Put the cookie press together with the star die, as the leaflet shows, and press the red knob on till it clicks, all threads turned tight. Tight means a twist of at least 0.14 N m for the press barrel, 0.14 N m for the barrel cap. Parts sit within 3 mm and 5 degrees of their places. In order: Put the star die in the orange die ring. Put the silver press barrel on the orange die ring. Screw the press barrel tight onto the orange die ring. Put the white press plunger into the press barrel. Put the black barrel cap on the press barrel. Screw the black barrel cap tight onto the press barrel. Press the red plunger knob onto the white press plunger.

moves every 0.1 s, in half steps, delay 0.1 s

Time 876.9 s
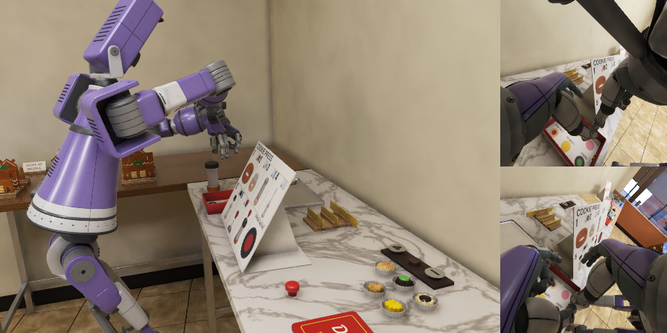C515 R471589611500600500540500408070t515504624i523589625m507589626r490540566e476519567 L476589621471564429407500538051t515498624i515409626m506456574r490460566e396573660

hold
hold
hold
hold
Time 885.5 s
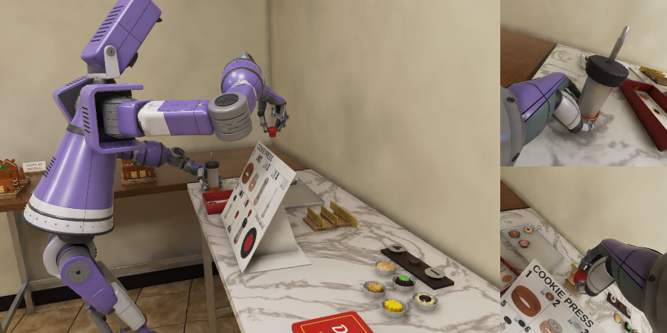C515 R515559578500600500587500549027t515526624i524568625m506568625r490541559e493537498 L457638667535565432411500454031t515484624i515420625m506456564r490458557e354587658

R429494613500486500500t501518496i499493499m500492498r500501500 Lt503466490i505537490r500499499
R424494612501484499500t502521494i499490498m500489497r500501498 Lt502473494i504529494
R421494612501484499500t501515495i499492498m500491497r500501497 Lt501481496i501521496
R422494611500484500500t500510497i499494499m500494498 Lt500486498i499516498
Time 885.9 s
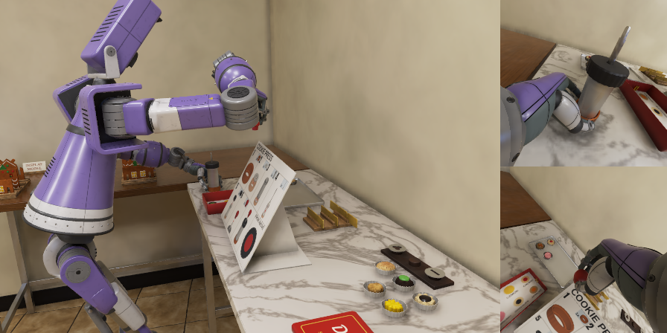C515 R497558607500600500580500560024t515529624i524567625m506568625r490542558e495535522 L457638667535565432411500454032t515484624i516419626m506455563r490457556e354587658

R421494609501484501500t500507498i499496499m500495498r500501498 Lt500490499i500513499
R419494611501486501500t500505499i499498500m500496499 L500500500t500487498i501514498
R422494611501486499500t500504499m500497499r500500501 Lt501479496i502522496m500500501
R424492609501484499500t500503499i500499499m500498499r500499502 Lt503467492i504532492r500501501
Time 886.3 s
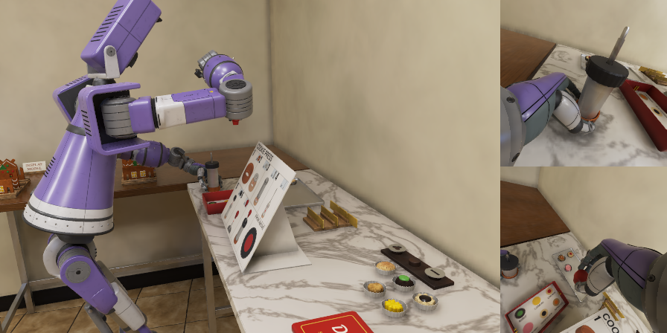C515 R480556632500600500573500568026t515527624i524567626m506568625r490543556e488531547 L457638667535565432411500454033t515485624i515420625m506455563r490457556e354587658

R422496608501484499500t500502499i500499499r500498503 Lt503458487i505540487r500501500
R421506609503484500500t500502500m500499500r500499503
R424520607501486501500t501505499m500498499r500499503e434480582 Lt503460488i505538489m500500499r500500499
R437552589500488500500t501511497i499496499m500495498r500500501e440472562 Lt503465490i506533491
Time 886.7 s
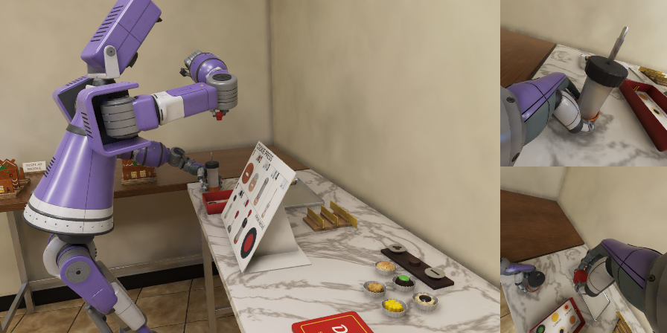C515 R465557652500600500565500576027t515526624i524567625m506568625r490542560e475527568 L457638667535565432411500454032t515485624i513421625m506455564r490457556e354587658

R457582563501492499500t502517495i499493498m500492497r500500499e460492539 Lt502472494i505527495
R478604536503496500500i499492498r500501497 Lt501480496i503520497r500499500
R492614515t501518495i499491498m500490497e501564507 Lt501485498i501515498
R498596504503498500500r500501497 Lt500488498i501513498
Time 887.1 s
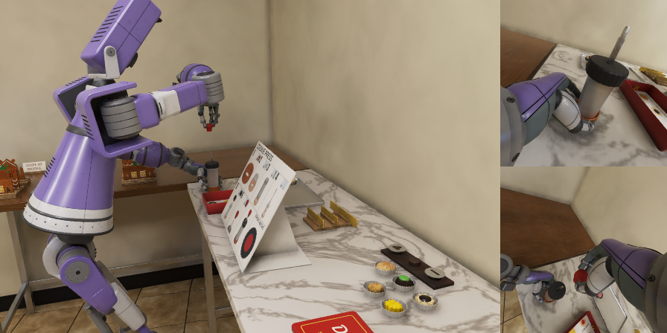C515 R457579665500600500562500579024t516528624i524567625m506568625r490542558e469532575 L457638667535565432411500454033t515485624i515420625m506455563r490457556e354587658

R500572500t501517495 Lt501486498i502515498
R501540499t501514496i498493498m500492497 Lt501478496i502522496
R500514500t501510498i499495499m500494498 Lt502467492i503533492m500500501r500501501
R501502501t500508498i499497499m500495498 Lt503458487i505541487
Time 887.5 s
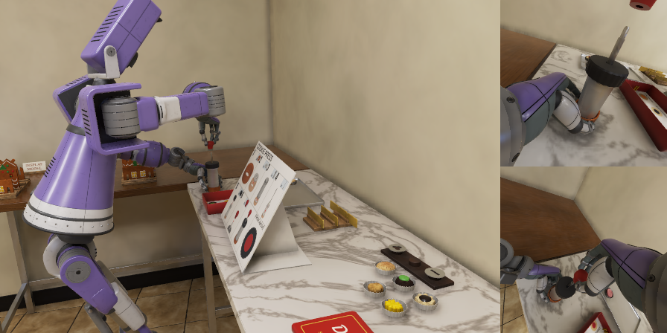C515 R456589665500600501561499579024t516528624i524567625m506568625r490543556e470537574 L457638667535565432411500454033t515485624i515420625m506455563r490456556e354587658

Rt500506499m500496499 Lt504459487
Rt500505499i499498500m500497499 Lt504462488i506537489r500500499
R500500500r500500501 Lt503466491i505533492m500500499
Ri500498500 Lt502473494i503527494
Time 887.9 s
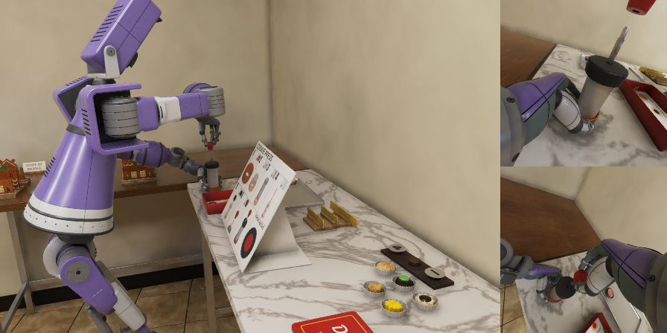C515 R457589665500600501561499579026t515527624i523567625m506568625r490543556e470537575 L457638667535565432411500454032t515484624i516420625m506455563r490457556e354587658

Rt500504499m500498499r500499502 Lt501479496i502522496
R500502500t500502500i500499500r500499502 Lt500486498i501515498
R501510499r500499503 Lt500488499i501512499
R503518500 Lt501487498i501514498
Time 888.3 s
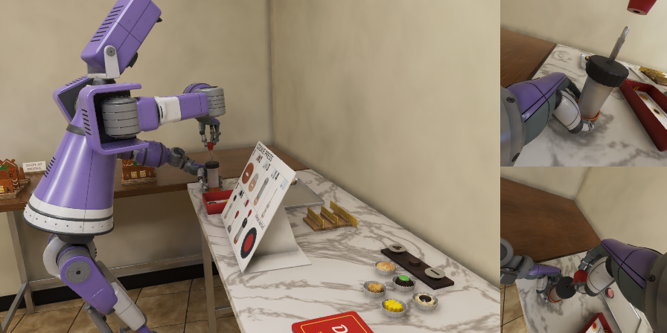C515 R457589665500600501561499579026t515526624i524567625m506568625r490542559e470538574 L457638667535565432411500454033t515485624i515420625m506455563r490457555e354587658

R503520500m500499500r500500502 Lt501479496i502521496m500500501r500500501
R500518500t500502499i500500499r500500502 Lt502468492i503532492
R500516500 Lt504457486i505542486
R500514500r500499502
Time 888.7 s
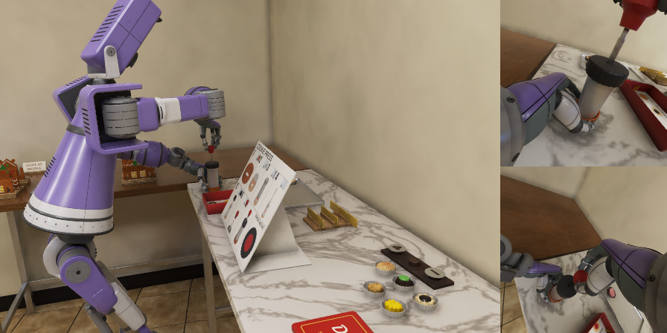C515 R457594665500600501561499579027t515526624i524568625m506568625r490541561e470540575 L457638667535565432411500454032t515485624i515420625m506455563r490457556e354587658

R500508500t500506499i499498500m500497499 Lt504460487i505540487m500500499
R500504500t501512497i499495499m500494498r500500499 Lt503463489i503537489r500500499
Rt501520495i499491499m500491497r500500497 Lt503469492i501532492
Rt502522494i499490498m500490497 Lt502474494i499527494
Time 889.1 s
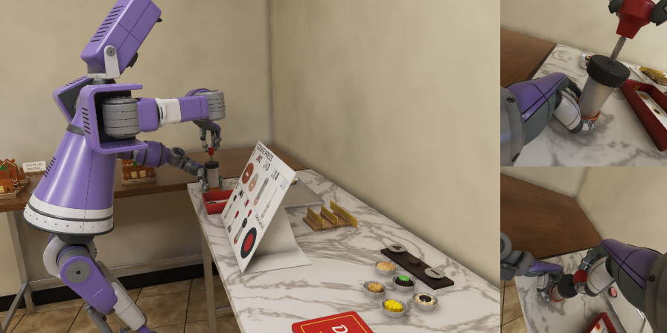C515 R457595665500600501561499579025t515527624i523567625m506568625r490541562e470541574 L457638667535565432411499454032t515484624i518420626m506455563r490457556e354587658

Rt501519495i499491498r500500497 Lt502479496i499522496
Rt501514496i499493498m500492497r500501497 Lt502484497i501518497
Rt500509498i499495499m500494498 Lt501487498i501514498
Rt500507498i499497499m500496498r500501498 Lt501488499i501512499
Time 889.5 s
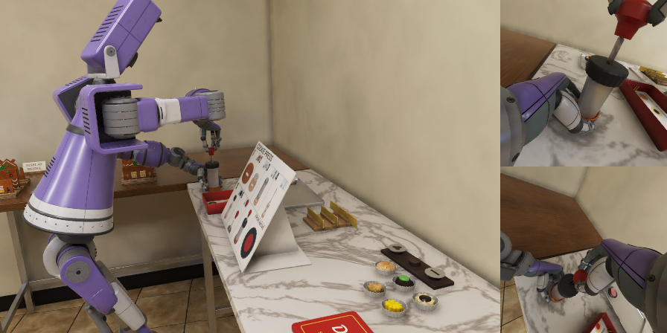C515 R457595665500600501561499579024t516528624i524567625m506568625r490541558e470541574 L457638667535565432411500454033t515485624i515420625m506455563r490457555e354587658

Rr500501499 Lt502480497i502520497m500500501r500500501
R500502500t501515496i499493498m500492497r500501500 Lt503468492i504530493
Rt502524492i498488497m500488496 Lt504459487i505540488
R500502500t504535485i498482494m499482493
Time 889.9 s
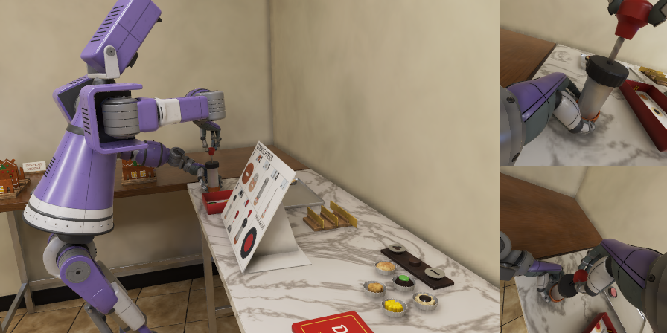C515 R457595665500600501561499579024t515528624i524567625m506568625r490543557e470541574 L457638667535565432411500454032t515485624i516420625m506455563r490457556e354587658

R500504500r500500499 Lt503461488i504538488
R500510500t503533486e500514500 Lt503465490i504535491m500500499
R500518500t503531487i497484495m500483493e499524499 Lt503472493i504528494r500499499
R500524500t502527490i497486496m500485494e497528500 Lt502480496i503521497m500499499
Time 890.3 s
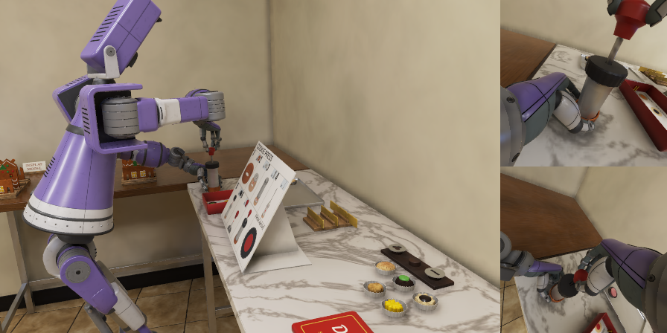C515 R457595665500600501561499579022t516529624i524566625m505567625r490543556e469543574 L457638666535565432411500454032t515484624i513420625m506455563r490457556e354587658

R500532500t502523492i498488497m500487496e497528500 Lt502485497i503516498
R501538499t502522493i499489497m500489496e499526501 Lt501489499i502512499
R501542499t502521493i499490497m500489497
R500542497t502524492i498489497m500488496 Lt501482497i502521497m500501501r500501501
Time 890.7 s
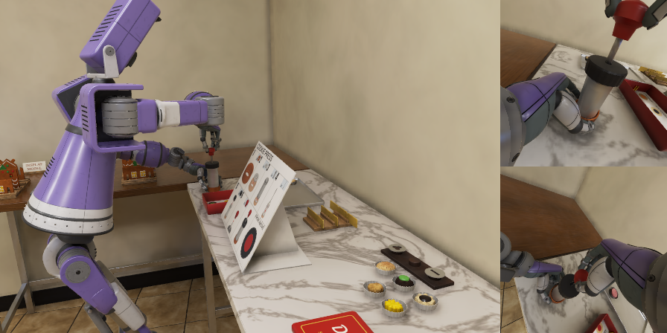C515 R457596666501600502561498579023t515528623i524566625m505567624r490543556e469545574 L456638666535565432411500454033t515484624i515418625m506455562r490456555e354587658

R503500503500500500500 L503502503t502474494i503529494
hold
hold
R500504500 Li503526495r500500499
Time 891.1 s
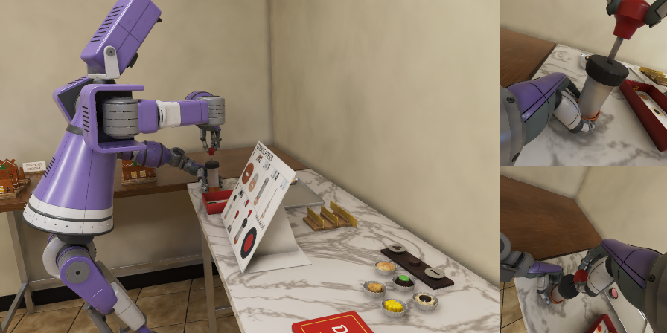C515 R457596666501600502561498579023t515528624i524566625m505567625r490543556e470545574 L457638667535564432411500454032t516485624i515420625m506456563r490457556e354587658

hold
Rt504533487i498484495m500483494 Lt501487498i502514498
Ri498483494m500483493 Lt500501500i499500500r500500501
Li500499500
Rt503531488i498485495m500484494 Lt500501500i500499500
Rt503528490i498487496m500485495 Lt500501500i500498500
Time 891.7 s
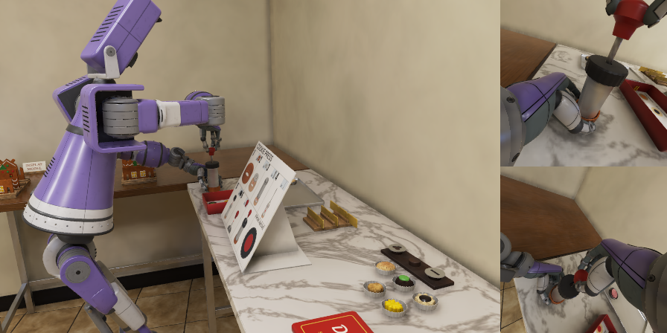C515 R457596666501600502561498579023t515528624i524566625m505567625r490543556e469544574 L457638667535565432411500454037t516488624i515417625m506456563r490457557e354587658

Rt502525491i498488496m500487495 Lt500502500i500498500
Rt502523493i498490497m501488496 Lt500510500i500492500m500501504r500501503
Rt502520494i498491498m501490497 Lt499511500i500491500m500500506r500502506
Rt501519495 Lt499508500i500494500m500500506r500502506
Rt501518495i498492498m500491497 Lt500503500m500500506r500501505
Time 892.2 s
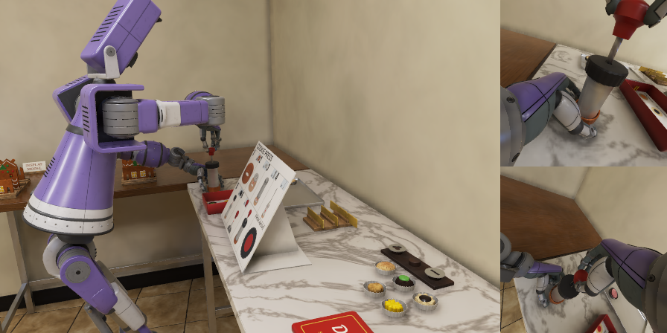C515 R457596666501600502561498579024t515528624i524566625m506567625r490543556e469544574 L457638667535565432411500454051t515498625i514409625m506456569r490459562e354587658

Lm500501505r500500504
R500504500t501517495i499493498
R500502500t501518495 Lm500500502
R501500501t501519495i499492498
R501498501t501520494m500490496 L495492510
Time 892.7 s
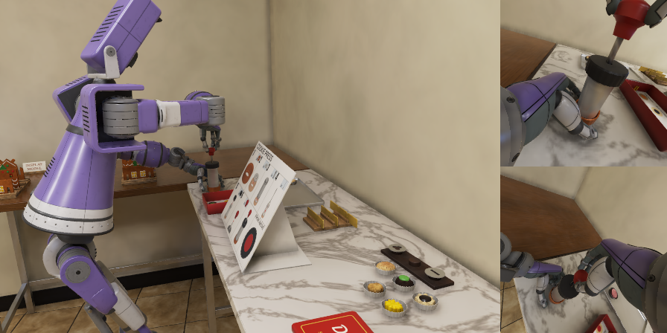C515 R457596666501600502561498579024t515528624i524566625m506567625r490543556e470544574 L457638667535565432411500454051t515498625i514409625m506457574r490459566e354587658

R499496501 L487478525
R499496501 L481468533
R500494500t501518495 L480466534
L486476526
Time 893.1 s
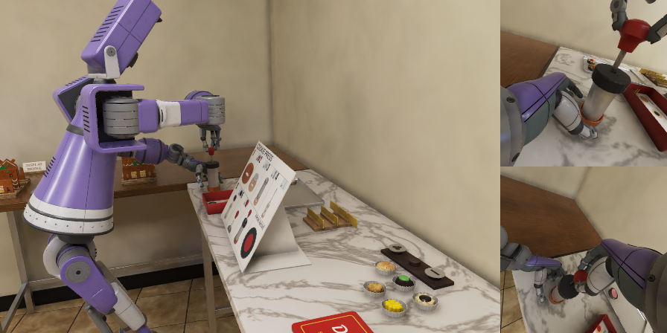C515 R457595666501600502561498579024t515528624i524566625m506567625r490543556e470544574 L453632673535565432411500454051t515498625i514409625m506457574r490459566e352584660

L492488515
hold
Rt502517495i498493498m500491497
hold
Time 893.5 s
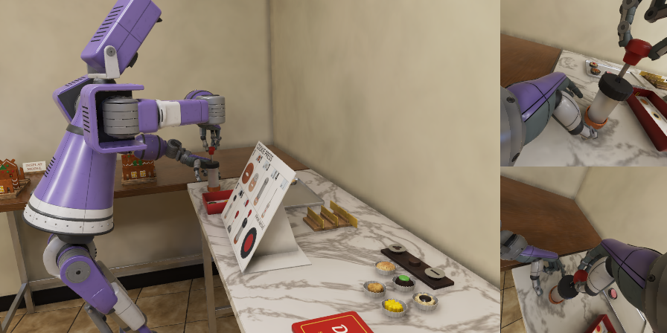C515 R457595666501600502561498579024t515528624i524566625m506567625r490543556e470544574 L452630675535565432411500454051t515498625i514409625m506457574r490459566e352583661

hold
hold
R500508500t501518495i499492498 L495494507
R500514500 L492486515
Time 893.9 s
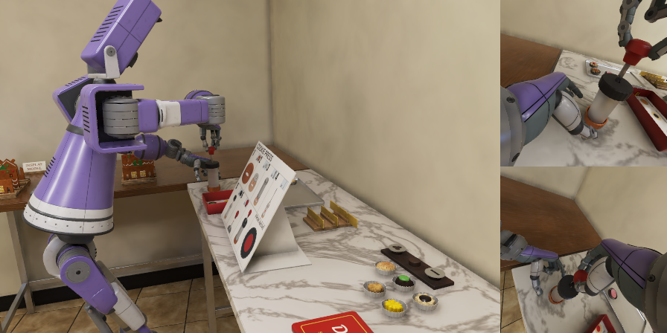C515 R457595666501600502561498579024t516528624i524566625m506567625r490543556e470544574 L452630675535565432411500454051t515498625i514409625m506457574r490459566e352583661

R499512501 L491484519
R500510500t501514496i499494498m500493497 L491484519
R500510500t500505499i499498499m500497499 L491484517
Rt500499500i500501500m500501500 L492484518
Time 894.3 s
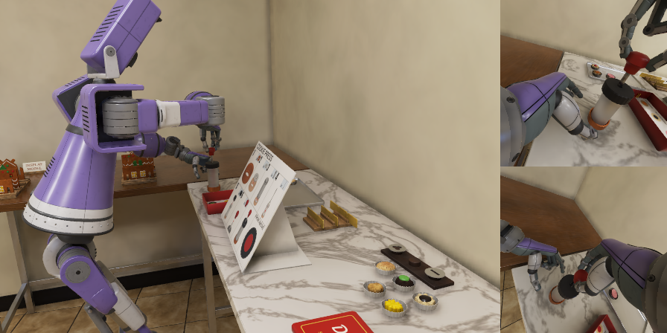C515 R457596666501600503561497579024t516527624i524566625m506567625r490543556e469544574 L450626679535565432411500454051t515498625i514409625m506457574r490459566e351581662

Rt500499500i500502500 L492484518
Rt500499500i500502500m500502500 L492484518
Rt500499500i500503500m500502500
Rt500495500i500505500m500506500r500499501 L498498504
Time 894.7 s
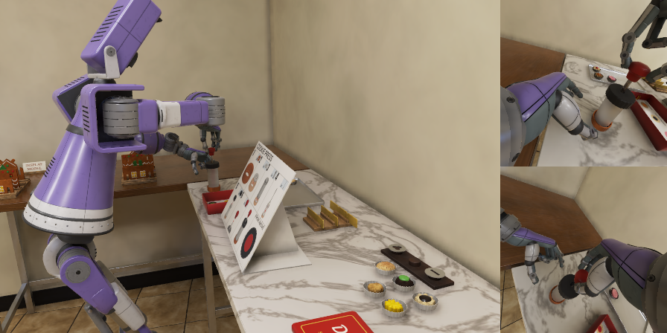C515 R457597666501600502561498579029t515525624i524568625m506569625r490543556e469545574 L449623683535565432411500454051t515498625i514409625m506457574r490459566e351579663

R500500500t500488500i500510500m500513500r500499505
R500494500t500488500i500510500m500510500r500498506
R500476500t500493500m500505500r500498506
R500454500t500498500r500499505
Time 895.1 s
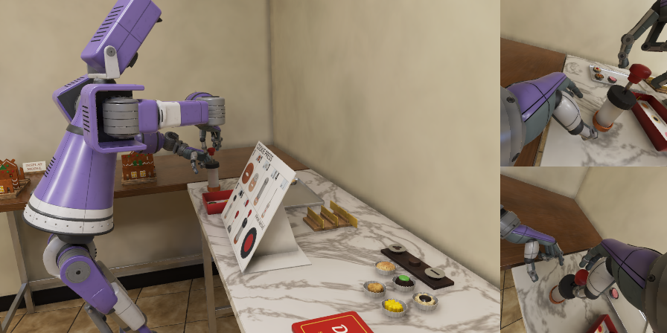C515 R457596666501600502561498579051t515513624i524579625m506581625r490541561e470544574 L448623683535565432411500454051t515498625i514409625m506457574r490459566e351579663

R500432500
R500422500
R500434500r500500501
R500450500
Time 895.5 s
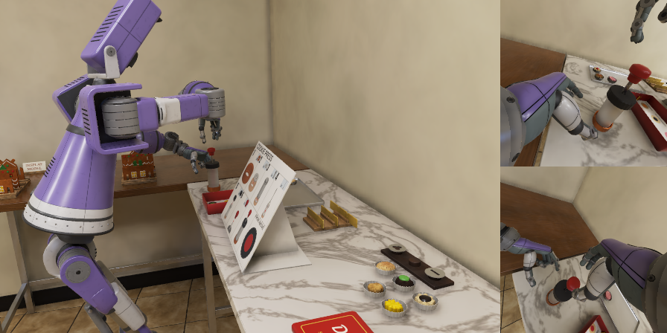C515 R457580666501600502561498579053t515513624i524580625m506581625r490540565e470535574 L448623683535565432411500454051t515498625i514409625m506457574r490459566e351579663

R499472501
R500490500
R500498500
hold
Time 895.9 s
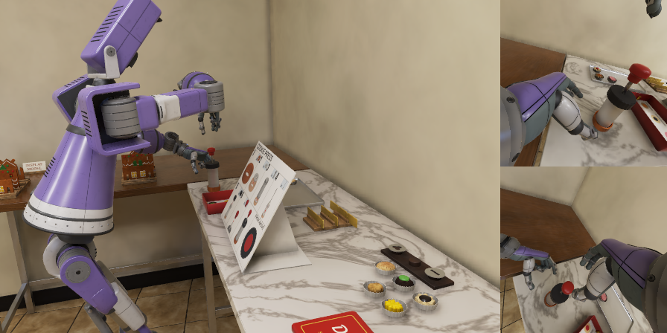C515 R457576666501600502561498579053t515513624i524580625m506581625r490540566e469533574 L448623683535565432411500454051t515498625i514409625m506457574r490459566e351579663

hold
hold
hold
hold
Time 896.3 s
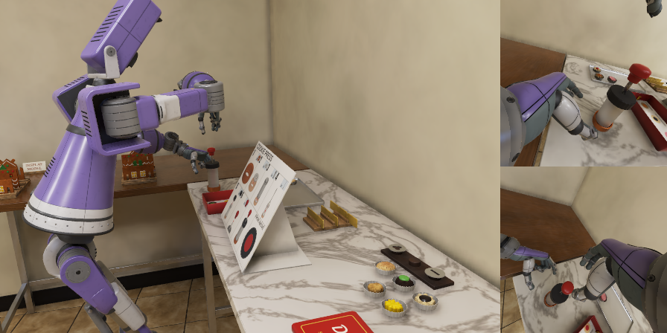C515 R457576666501600502561498579053t515513624i524580625m506581625r490540566e469533574 L448623683535565432411500454051t515498625i514409625m506457574r490459566e351579663

hold
hold
hold
hold
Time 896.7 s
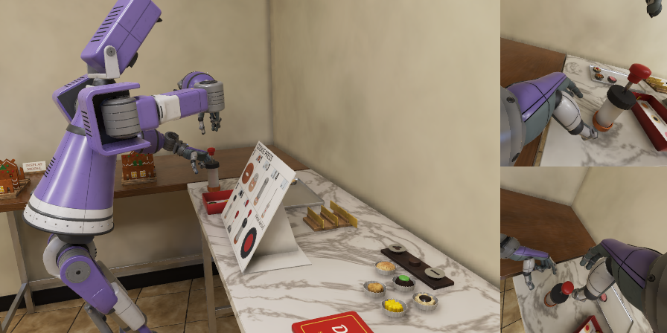C515 R457576666501600502561498579053t515513624i524580625m506581625r490540566e469533574 L448623683535565432411500454051t515498625i514409625m506457574r490459566e351579663

done
